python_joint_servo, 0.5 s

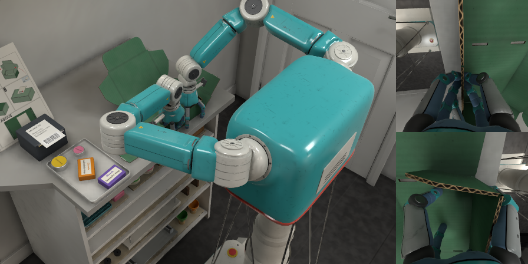R joints 105 23 -115 85 -68 51 118, 454 -46 14, 2 1 -100, -68 73 -1, 95, tips 0 -53 124, 56 0 124, 0 55 124, -55 0 123. L joints 80 37 -81 102 -101 68 125, 433 50 38, 10 -19 -98, 74 67 -6, 4, tips 0 9 123, 8 0 124, 0 -8 124, -10 0 123. Torso joints 476. Base. Camera -356 917 1164, 44 -56 -70, -77 -64 3
right.servo_j([1.824, 0.393, -2.014, 1.487, -1.189, 0.888, 2.061])
right.gripper.move(0.095)
right.move_thumb(0.000, -0.053, 0.124)
right.move_index(0.056, 0.000, 0.124)
right.move_middle(0.000, 0.055, 0.124)
right.move_ring(-0.055, 0.000, 0.123)
left.servo_j([1.395, 0.639, -1.422, 1.777, -1.755, 1.191, 2.185])
left.gripper.move(0.004)
left.move_thumb(0.000, 0.009, 0.123)
left.move_index(0.008, 0.000, 0.124)
left.move_middle(0.000, -0.008, 0.124)
left.move_ring(-0.010, 0.000, 0.123)
torso.move(0.476)
base.move(0.000, 0.000, 0.000)

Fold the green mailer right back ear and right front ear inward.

right.servo_j([1.795, 0.379, -2.012, 1.446, -1.172, 0.907, 2.026])
right.gripper.move(0.100)
right.move_thumb(0.000, -0.056, 0.124)
right.move_index(0.057, 0.000, 0.124)
right.move_middle(0.000, 0.057, 0.124)
right.move_ring(-0.057, 0.000, 0.124)
left.servo_j([1.392, 0.638, -1.423, 1.770, -1.754, 1.188, 2.178])
left.gripper.move(0.050)
left.move_thumb(0.000, 0.031, 0.123)
left.move_index(0.031, 0.000, 0.123)
left.move_middle(0.000, -0.031, 0.122)
left.move_ring(-0.032, 0.000, 0.123)
